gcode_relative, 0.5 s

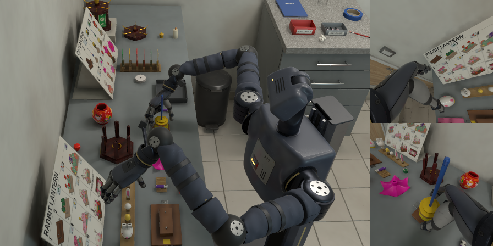R 304 -523 64, -2 43 -90, 100 5 0, 79, tips 15 0 125, 24 94 126, 6 94 125, -10 41 61, -22 41 55. L 610 20 342, 0 0 -100, -100 0 0, 96, tips 15 12 123, 21 -106 124, 4 -106 125, -13 -107 122, -28 -104 102. Base. Camera 804 872 1429, -30 -67 -68, -93 35 6

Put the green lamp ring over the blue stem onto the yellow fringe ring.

T1 G91 G1 X-0.7 Y0.3 Z3.9 A0.0 B0.0 C0.0 S80.3
T1 M100 (ring) 0.1 -0.2 2.5
T1 M100 (little) 0.3 -1.7 3.9
